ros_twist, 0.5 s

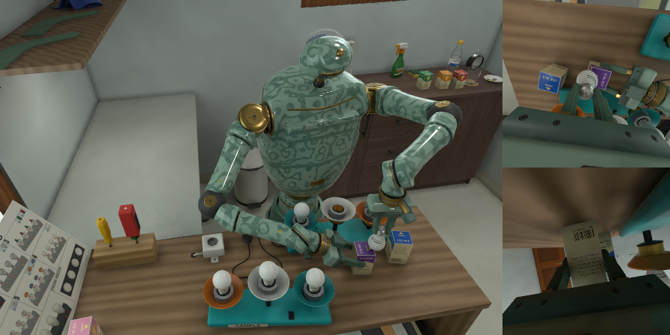R 509 -35 60, 30 86 -41, -95 33 0, 54. L 525 10 184, 0 0 -100, -32 -95 0, 26. Base. Camera 1064 -539 949, -76 22 -61, 31 95 -3

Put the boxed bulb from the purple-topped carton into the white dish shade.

right_twist: {linear: {x: 0.001, y: 0.000, z: 0.000}, angular: {x: 0.01, y: 0.00, z: 0.00}}
right_gripper: {position: 0.072}
left_twist: {linear: {x: 0.000, y: -0.001, z: 0.006}, angular: {x: -0.01, y: 0.01, z: 0.00}}
left_gripper: {position: 0.020}
cmd_vel: {linear: {x: 0.000, y: 0.000}, angular: {z: 0.000}}
